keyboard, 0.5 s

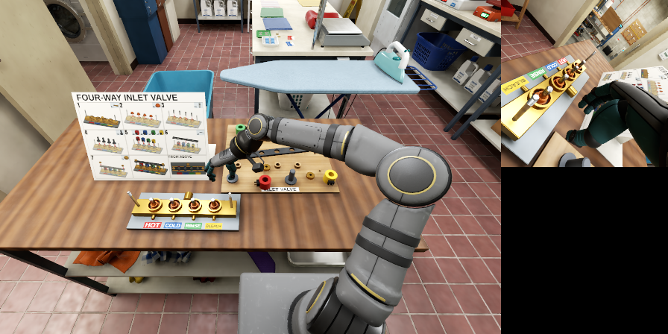R -87 515 403, -8 100 0, -100 -8 -2, 38, tips 12 14 104, 20 65 105, 5 65 105. Base. Camera 1480, 0 76 65, 100 0 0

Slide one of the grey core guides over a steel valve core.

> d14 f17 w41 e16
